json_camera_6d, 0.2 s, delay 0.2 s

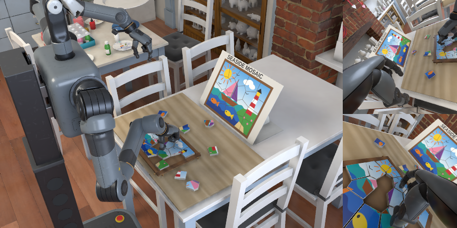R -12 134 1730, 7 80 60, 57 -52 63, 29, tips 17 15 108, 27 77 109, 6 44 75, -13 40 66. L -135 -281 1886, 5 80 59, -96 -13 26, 30, tips 16 -15 124, 26 -78 125, 6 -44 75, -13 -40 66. Base. Camera 1903, -6 -80 -59
{"right": {"position": [-0.012, 0.134, 1.730], "rotation": [-0.817, -0.299, 0.493, 0.573, -0.519, 0.634], "gripper": 0.029, "thumb": [0.017, 0.015, 0.108], "index": [0.027, 0.077, 0.109], "middle": [0.006, 0.044, 0.075], "ring": [-0.013, 0.040, 0.066]}, "left": {"position": [-0.135, -0.281, 1.886], "rotation": [-0.290, 0.578, -0.763, -0.956, -0.133, 0.263], "gripper": 0.030, "thumb": [0.016, -0.015, 0.124], "index": [0.026, -0.078, 0.125], "middle": [0.006, -0.044, 0.075], "ring": [-0.013, -0.040, 0.066]}, "base": [0.000, 0.000, 0.000]}

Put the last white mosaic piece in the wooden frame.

{"right": {"position": [0.008, 0.160, 1.671], "rotation": [-0.863, -0.254, 0.437, 0.501, -0.546, 0.672], "gripper": 0.029, "thumb": [0.017, 0.015, 0.108], "index": [0.026, 0.077, 0.109], "middle": [0.006, 0.044, 0.074], "ring": [-0.013, 0.040, 0.066]}, "left": {"position": [-0.135, -0.281, 1.886], "rotation": [-0.290, 0.579, -0.762, -0.956, -0.133, 0.263], "gripper": 0.030, "thumb": [0.016, -0.015, 0.124], "index": [0.026, -0.078, 0.125], "middle": [0.006, -0.044, 0.075], "ring": [-0.013, -0.040, 0.066]}, "base": [0.000, 0.000, 0.000]}
